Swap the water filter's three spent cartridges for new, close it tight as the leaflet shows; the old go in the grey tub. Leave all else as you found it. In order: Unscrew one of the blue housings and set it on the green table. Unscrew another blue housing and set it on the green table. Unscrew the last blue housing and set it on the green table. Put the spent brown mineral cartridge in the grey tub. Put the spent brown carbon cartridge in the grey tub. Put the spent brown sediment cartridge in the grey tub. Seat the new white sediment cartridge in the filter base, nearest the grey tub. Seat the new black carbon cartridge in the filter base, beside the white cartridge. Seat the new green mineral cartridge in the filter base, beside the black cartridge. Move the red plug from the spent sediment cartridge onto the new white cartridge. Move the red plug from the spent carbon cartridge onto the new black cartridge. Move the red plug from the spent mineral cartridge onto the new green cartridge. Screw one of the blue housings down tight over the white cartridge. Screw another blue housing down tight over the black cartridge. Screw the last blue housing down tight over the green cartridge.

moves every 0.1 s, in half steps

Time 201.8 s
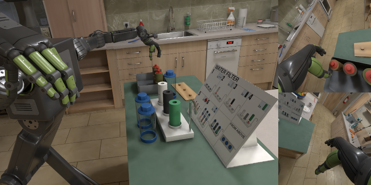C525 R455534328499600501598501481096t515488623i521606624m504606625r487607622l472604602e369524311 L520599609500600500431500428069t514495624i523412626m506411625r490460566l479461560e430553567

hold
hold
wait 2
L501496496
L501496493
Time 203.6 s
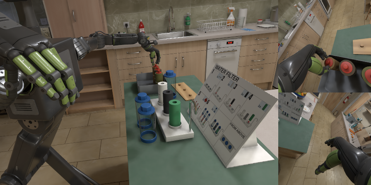C525 R455534328499600501598501480096t515488623i521606624m504606625r487607622l472604602e369524311 L519610608500600499431499427028t515476624i523433626m506433625r490460566l478461560e430554567

Lt500491498i500505499m500505498r500500499l500500499
Lt500501500i500499500m500499500r500500501l501500500
L501502499t500501500
L501506499
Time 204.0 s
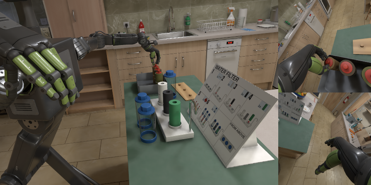C525 R455534328499600501598501480096t515488623i521606624m504606625r487607622l472604602e369524311 L519611608500600499431499427022t515472624i523435625m506435625r490460566l479461559e430554567

L501508499
L501506499
L501506499
L501508499
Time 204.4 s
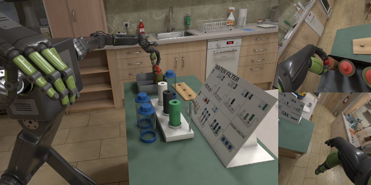C525 R455534328499600501598501481096t515488623i521606624m504606625r487607622l472604602e369524311 L520613608500600499431499427023t515472624i523435625m506434625r490460566l479461559e431553567

L500508497
L500498497
hold
hold
hold
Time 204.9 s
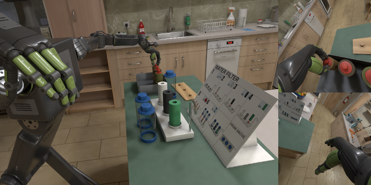C525 R455534328499600501598501481096t515488623i521606624m504606625r487607622l472604602e369524311 L520613608500600499431499427022t515472624i523435625m506435625r490460566l479461559e431553567

hold
Lm500500501
hold
L500496497
L500494497
L500494500
hold
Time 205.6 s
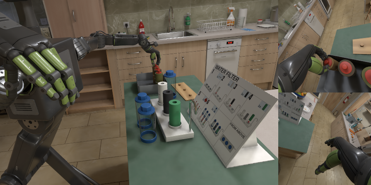C525 R455534328499600501598501480096t515488623i521606624m504606625r487607622l472604602e369524311 L520612608500600499431499427022t515472624i523435625m506435626r490460566l479461559e431553567

hold
L500496497m500502499
L500496494t500496500i500504500m500506499
hold
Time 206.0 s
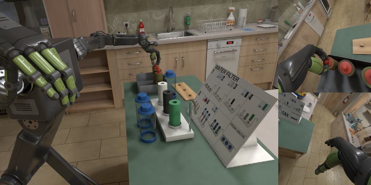C525 R455534328499600501598501480096t515488623i521606624m504606625r487607622l472604602e369524311 L520612608500600499431499427018t515471624i523437625m506438625r490460566l479461559e431553567

Lt500496500i500504500m500505500
Lt500496500i500505500m500504500
Lm500504500
Lt500496500i500505500m500505500
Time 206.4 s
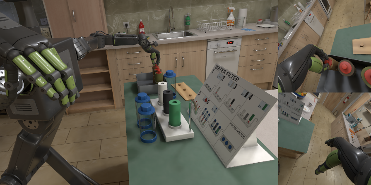C525 R455534328499600501598501480096t515488623i521606624m504606625r487607622l472604602e369524311 L520612608500600499431499427011t515467624i523441625m506442625r490460566l479461559e431553567

L500498497t500501500i500505500m500499500
L500498497500498500500t500499500i500502500m500501500
Lt500494498i500502499m500503498r500500499
Lt501489497i499502498m499506498r500500497l500500497
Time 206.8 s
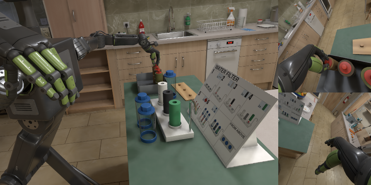C525 R455534328499600501598501480096t515488623i521606624m504606625r487607622l472604602e369524311 L520612608500600499432499427009t515467624i524443626m507443625r490460566l479461559e431553567

Li499503498
Li499504499r500500497
L499496499m500505498r500500497l501500498
L499484499r500500497l501500498
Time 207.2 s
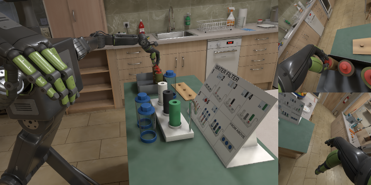C525 R455534328499600501598501481096t515488623i521606624m504606625r487607622l472604602e369524311 L520612608500600499432499427008t516466624i524443626m506443625r490460562l479461556e431553567

L499468499r500500497l500500498
L500448497r500500497l500500498
L500434497
L500426492500502500500r500499497l500499498
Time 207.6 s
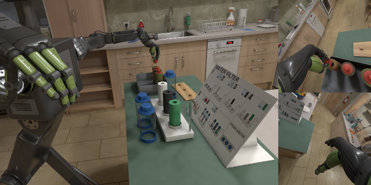C525 R455534328499600501598501481096t515488623i521606624m504606625r487607622l472604602e369524311 L520600608500600499432499427008t516466624i524444626m506443625r490460559l479460554e430553567

L500428480501504501500
L500446458501508501500t500490497i499504498l500499498
L500466435500512500500t500488497i499505498m500506498r499499499
L501484422500514500500t500487496i499506498m500507497l500499499
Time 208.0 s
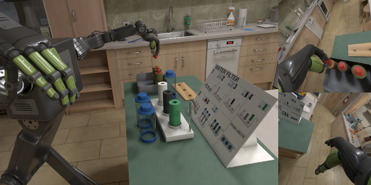C525 R455534328499600501598501480096t515488623i521606624m504606625r487607622l472604602e369524311 L520591599500600500428500431008t515466624i524444625m506443626r490459557l479459552e428554567

L502494418500516500500r499499499e486514500
L500498418500516500500t501488496r500498499e489516500
L501498417500516500500
L501500419499516501500
